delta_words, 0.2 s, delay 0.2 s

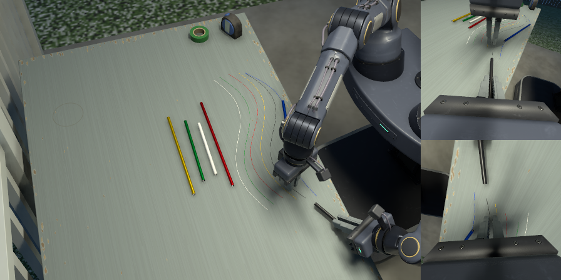R 192 1172 730, 0 100 0, -74 0 -68, 8. L 301 1171 618, -56 57 61, 74 0 68, 8. Camera 1196, -1 80 60, 100 2 0

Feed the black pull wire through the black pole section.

R left 1 tipaway 0 close 3 L left 1 down 1 away 1 close 2
